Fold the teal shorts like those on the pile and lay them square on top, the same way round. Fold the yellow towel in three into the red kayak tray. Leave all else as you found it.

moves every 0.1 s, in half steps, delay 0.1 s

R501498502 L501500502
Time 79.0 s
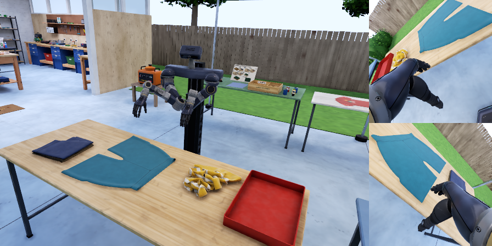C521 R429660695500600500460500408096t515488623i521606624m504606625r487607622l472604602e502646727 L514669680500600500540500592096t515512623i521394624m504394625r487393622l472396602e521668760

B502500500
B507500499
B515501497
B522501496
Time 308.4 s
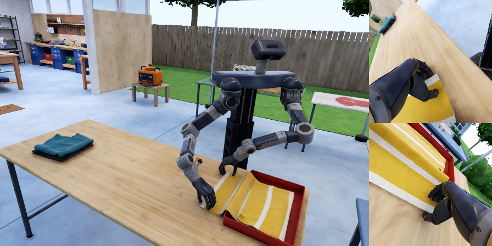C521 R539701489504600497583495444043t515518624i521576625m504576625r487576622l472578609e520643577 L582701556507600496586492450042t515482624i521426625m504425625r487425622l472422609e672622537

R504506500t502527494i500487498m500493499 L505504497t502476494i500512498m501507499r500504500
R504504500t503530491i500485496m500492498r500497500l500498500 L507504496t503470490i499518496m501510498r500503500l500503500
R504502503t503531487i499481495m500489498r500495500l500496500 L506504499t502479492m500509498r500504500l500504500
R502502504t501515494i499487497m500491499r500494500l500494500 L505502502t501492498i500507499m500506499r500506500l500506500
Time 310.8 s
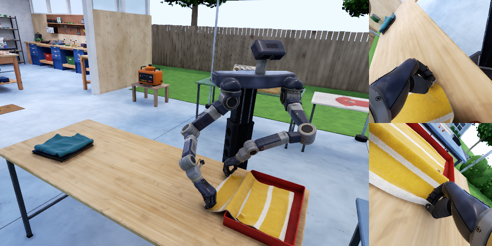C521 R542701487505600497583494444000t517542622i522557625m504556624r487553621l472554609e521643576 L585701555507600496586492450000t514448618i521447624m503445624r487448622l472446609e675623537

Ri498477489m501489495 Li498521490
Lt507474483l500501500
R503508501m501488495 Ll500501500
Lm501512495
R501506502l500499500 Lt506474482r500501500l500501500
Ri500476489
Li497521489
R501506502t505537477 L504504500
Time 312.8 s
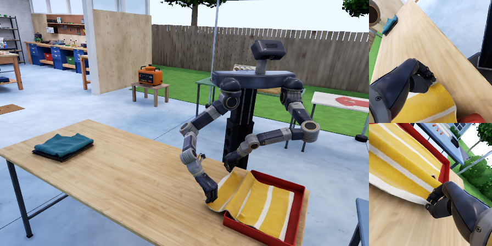C521 R543692486504600497583495444000t517542622i521558625m504556625r487551621l472553609e518641576 L585691554508600495586491450000t514447619i522449624m502445624r487450622l472448609e677618535

L502494504e495490496
hold
hold
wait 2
R505490502 L504492500
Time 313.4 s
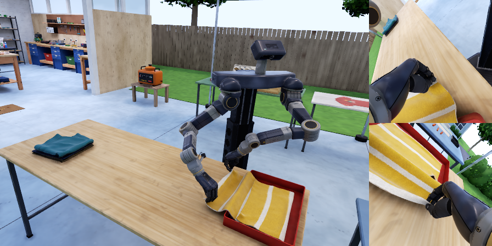C521 R543691486504600498583496444000t517542622i521558625m504556625r487551621l472553609e518641576 L585690554508600495586491450000t514447619i522449624m502445624r487450622l472448609e677616534

R511480499 L510482497
R513470495e489488492 L513472495501498502500
R517464493497500499500e488484491 L516466491
R518460492 L517462493504500503500
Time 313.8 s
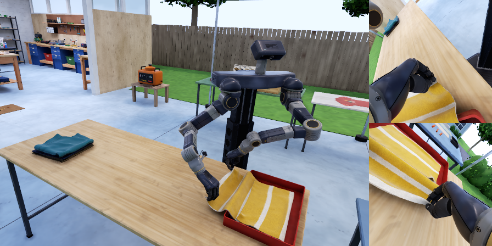C521 R544687486504600498583496444000t517542622i521558625m504556625r487551621l472553609e517639575 L587687553507600496587492451000t514447619i522449624m502445624r487450622l472448609e679615534

R518460492 L518460490
R520462491 L520464491501500502500
R524466489 L523468487502500504500
R527470487 L526472486
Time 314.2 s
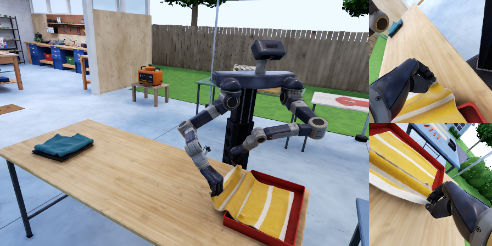C521 R549679483504600497583495444000t517542622i521558625m504556625r487551621l472553609e515637573 L590679551505600497587494451000t514447619i522449624m502445624r487450622l472448609e685612533

R530472484 L531472485501500502500
R532474483 L533474484502500504500e536486503
R533474484501500502500 L532476483502500504500e535492506
R532474483 L532476483501500502500e533494507
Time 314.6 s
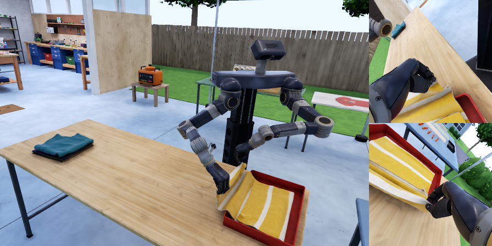C521 R555673479504600497583495444000t517542622i521558625m504556625r487551621l472553609e514635567 L597673547503600499587497451000t514447619i522449624m502445624r487450622l472448609e693610534

R532474483 L532476483501500502500e532494508
R532476483500500500500 L532476483502500504500e533496509
R534478483501500502500 L534480483e534498511
R536484482 L536486482502500504500e532500512
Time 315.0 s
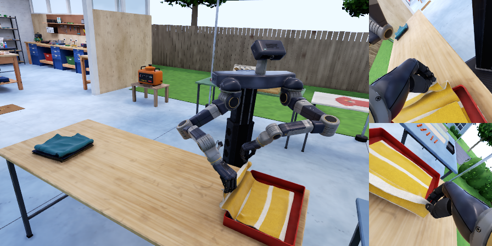C521 R562667475503600498583496444000t517542622i521558625m504556625r487551621l472553609e514632561 L603668542500600500587500451000t514447619i522449624m502445624r487450622l473448609e700609536

R537488480501500502500 L537488480502500504500
R537490480501500502500 L537488480502500504500
R537488480501500502500 L537490480502500504500
R537488480501500502500 L537490480
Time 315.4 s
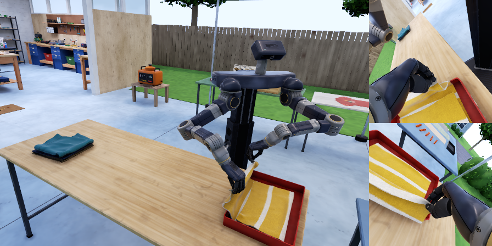C521 R569665470502600499583498444000t517542622i521558625m504556625r487551621l472553609e515629552 L611665538498600501587503451000t514447619i522449624m502445624r487450622l473448609e708609539

R537490480499500503500e510480460 L537492480501500502500
R535500481500500504500 L537500480504500503500
R536508482 L537510480504500503500
R536514482501500502500 L535516481502500504500
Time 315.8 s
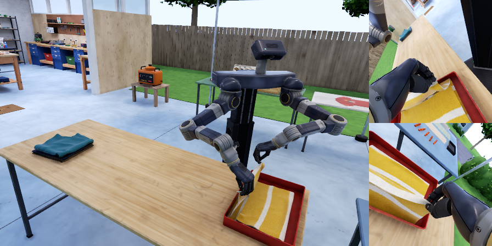C521 R577664465500600500583500444000t517542622i521558625m504556625r487551621l472553609e517626544 L619664533495600503587506451000t514447619i522449624m502445624r487450622l472448609e714610543

R535516481501500502500 L535516481503500505500
R533516482502500504500 L536518482e518512515
R534516483502500504500 L534520483502500504500e514508513
R532520483 L532522483502500504500
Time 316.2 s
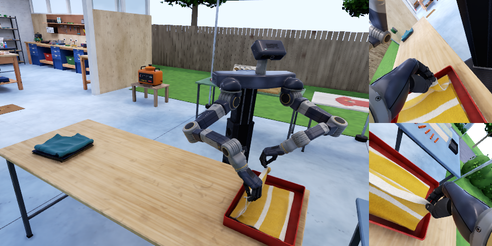C521 R585667461498600501583503444000t517542622i521558625m504556625r487551621l472553609e522626537 L627667528492600505587509451000t514447619i522449624m502445624r487450622l473448609e718614547

R530524484501500502500 L528526485
R529528486502500504500 L527526487501500502500
R529526486 L527526487502500504500
R528526485500500504500 L528528485
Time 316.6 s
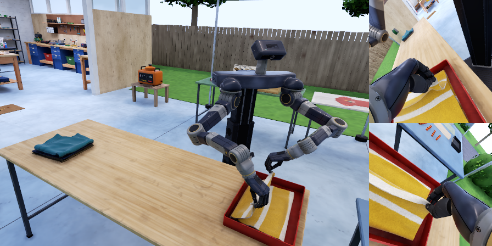C521 R591673457496600503583505445000t517542622i521558625m504556625r487551621l472553609e528626532 L633673524490599507586512451000t514447619i522449624m502445624r487450622l473448609e720617550

R528528485 L526528486501500502500
R526528486501500502500m501488494 L525530487501500502500
R526530488501500502500e529498477 L525530487500500504500e499512503
R527528487501500502500 L526530488
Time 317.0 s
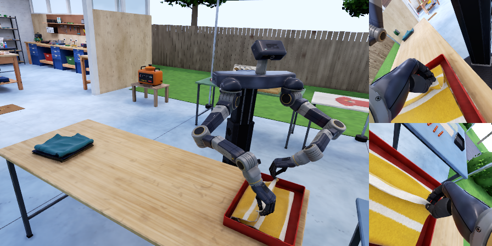C521 R597680453494600504583508445000t517542622i521558625m504556624r487551621l472553609e534627527 L638680521488599508586514451000t514447619i522449624m502445624r487450622l472448609e720621552

R526528486501500502500 L526530488501500502500
R525530487 L526530488
R525530487499500503500 L525530487
R526530488 L523532487500500500500
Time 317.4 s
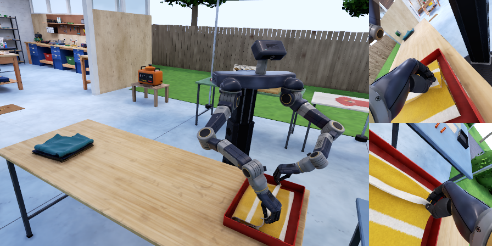C521 R603687450492600505583509445000t517542622i521558625m504556624r487551621l472553609e540627523 L644687517486599509586517451000t514447619i522449624m502445624r487450622l472448609e720624554

R526528488 L521530488
R520524491 L518524490
R513516495 L515516494
R506506499 L508508498
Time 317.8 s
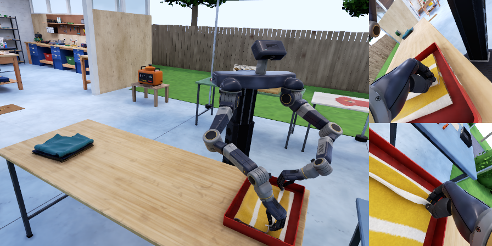C521 R608693447491599505583510445000t517542622i521558625m504556624r487551621l472553609e547629520 L649693514485599509586517451000t514447619i522449624m502445624r487450622l473448609e718626554

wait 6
L499500503
hold
hold
hold
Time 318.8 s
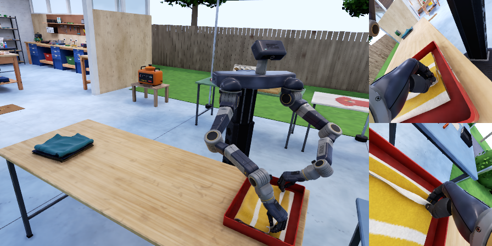C521 R609694446491599505583510445000t517542622i521558625m504556624r487551621l472553609e548629520 L649694514486599509586517451000t514447619i522449624m502445624r487450622l473448609e718627554

R503500501 L504500500
R505502497 L508502498e497496495
R505504497 L507502496e496494493
R506504499502502499500 L509502495499502503500
R506502499 L508502498l500501500
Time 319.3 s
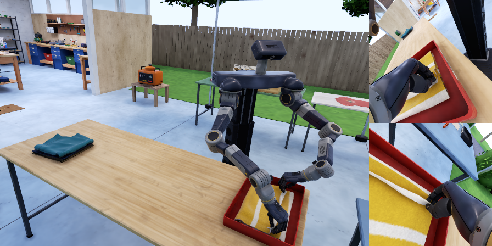C521 R609695445491599505583510445000t516542622i521558625m504556624r487551621l472553609e549629519 L651695513486599509586517451000t514446618i522449624m502445625r487450622l473448609e718626554

R506502499t505536479 L508502498t507480486i497517491m502510495
R504500500t503528485i499481492m501491496r500501500l500501500 L506500499t505488493i498512495m502507497r500499500l500499500
R504498500t500509497i499492498m501498499r500505500l500505500 L504498500t503507503i499500500m501500500r500494500l500495500
R504496500t498495501i499499500m500502500r500507500l500506500 Lt501520507i500492502m500495501r500492500l501495499
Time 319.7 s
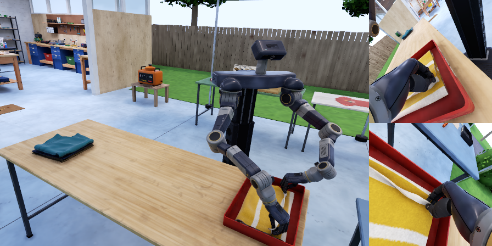C521 R611696445492599506582510444000t517542623i522558625m504556625r487551621l472554609e551629519 L652695512484598509585518451000t514442617i522451623m503447624r487450622l473449609e718626554

Rt498491502i499502500m500504501r500508500l500506500 L503498501t501522507i500492502m500495501r500492500l500492500
R503498501t498491501i500503499m500504500l500505500 L504498500t501522508i500491502m500494501r500494500l500493500
R503498501t499492501i500504500m500504500r500504500l500505500 L504498500t501521507m500494501l499494500
R503496501t500496500i500503500r500503500l500504500 L503498501t501523507i500490501m500492501r500496500l500495500
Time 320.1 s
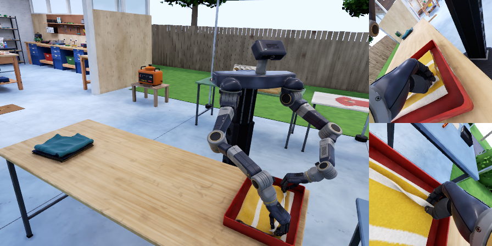C521 R611695444492599506582510444010t515534624i521559625m504560625r487560621l472561609e552629518 L653695512484598509585518451000t514446617i522448624m503445624r487441622l473440609e718626553

R503496501t500497500i500504500m500503500r500504500l500504500 L503496501t501522507i499492501m500494501r500498500l500498500
R503496501 L504496500t502523507i500489502m500492501r500496500l500496500
R503496501t500497500i500504500m500504500r500504500l500504500 Li499495500m501497500
R504498500 L503498501t500506500i500495500m501496500r500496500l500496500
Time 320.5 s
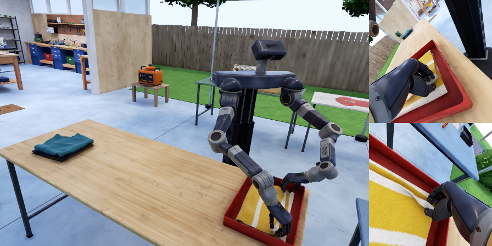C521 R612695444492599506582510444019t515530624i521564625m504563625r487564621l472566609e552628518 L654695511484598509585518451013t515467624i521439625m503438625r487437622l473436609e718626553

R504498500t500497500i500503500m500504500r500504500l500504500 L503498501
R503496501 L504498500t500504500i500496500m500496500r500497500l500496500
R503496501t500496500i500504500m500503500r500504500l500504500 L504496500t500504500i500496500m500496500r500496500l500496500
Lt500504500m500496500l500496500
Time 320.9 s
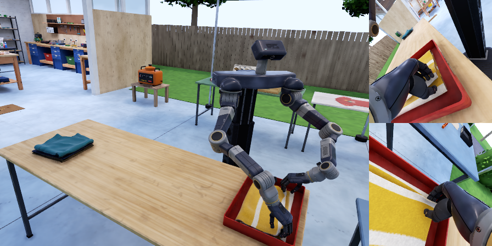C521 R613695443492599506582510444026t515527624i521567625m504568625r487568621l472570609e553628517 L654695511484598509585518451024t515473624i521434625m504434625r487433622l473431609e718626553

R503496501t500497500i500503500m500503500r500503500 L503496501t500504500i500497500m500497500r500497500l500497500
R503488501m500502500r500501500l500501500 L503490501499500498500t500502500
R503482501t500498500i500502500m500502500r500502500l500502500 L504482500t500502500i500498500m500498500r500498500l500498500
R503478501497500499500 L504480500498500496500
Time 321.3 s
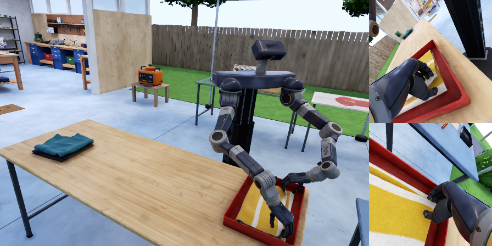C521 R614694443492599506582510444032t514523624i521571625m504571625r487571621l472573609e554627517 L655694510485598508585517451032t515477624i521430625m504430625r487429622l473427609e718625553

R503478501496500497500t501498500i500502500m500502500r500502500l500502500 L503480501t500502500i500498500m500498500r500498500l500498500
R503478501498500496500 L503480501499500498500
R503478501498500496500t500497500i500502500m500502500r500502500l500502500e497488495 L503478501499500498500t500502500i500498500m500498500r500498500l499498500e508484493
R502472504t500498500 L499470503498500496500
